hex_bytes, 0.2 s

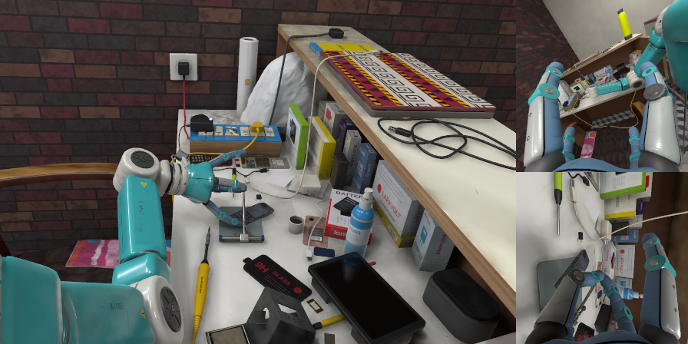R -6 460 710, 86 34 38, 50 -59 -63, 0, tips 0 -5 121, 75 0 122, 0 5 122, -73 0 123. L -566 201 392, 97 7 22, 23 -31 -92, 126, tips 0 73 123, 73 0 123, 0 -73 123, -73 0 123. Camera 528, 3 51 86, 100 -7 0

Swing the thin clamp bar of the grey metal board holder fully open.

80981B7F77F9831883FFF800800800800800800800800800800800800800800800800800800000800800800800800800800800800800800800
